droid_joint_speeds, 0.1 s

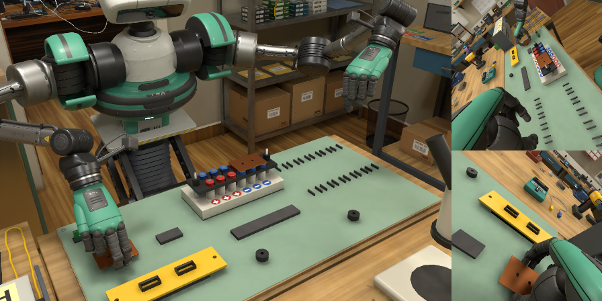R joints 101 72 -92 115 63 -62 49, 545 -267 907, 0 1 -100, 100 2 0, 45, tips 15 15 124, 23 76 125, 6 76 125, -10 40 62, -21 40 56. L joints 85 55 -38 74 103 -107 -54, 529 334 1063, 0 1 -100, -20 98 1, 11, tips 15 -29 124, 16 -65 126, 6 -43 74, -10 -40 66, -22 -39 60. Torso joints 197. Base. Camera 1207 -392 1475, -76 43 -49, 50 87 -3

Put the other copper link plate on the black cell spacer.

[0.19, -0.13, 0.21, 0.08, 0.20, -0.39, 0.06, 0.68, 0.000, 0.000, 0.000, 0.000, 0.000, 0.000, 0.000, 0.000, 0.000, 0.000, 0.000, -0.013, -0.004, -0.005, -0.013, 0.00, 0.00, 0.00, -0.01, 0.00, 0.00, -0.01, 0.89, 0.000, 0.000, 0.000, 0.000, 0.000, 0.000, 0.000, 0.000, 0.000, 0.000, 0.000, 0.000, 0.000, 0.000, 0.000, 0.000, 0.000, 0.000, 0.00]
